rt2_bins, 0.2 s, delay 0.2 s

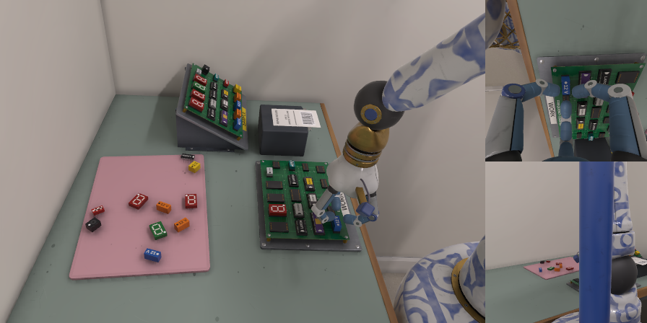R 317 -147 45, 5 -1 -100, 86 -51 5, 22, tips 0 -19 133, 15 10 132, -17 10 133. Base. Camera 526 374 594, -3 -78 -63, -100 -1 6

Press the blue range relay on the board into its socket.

0 128 129 128 129 131 128 226 128 131 128 126 126 128 130 127 128 128 128 128
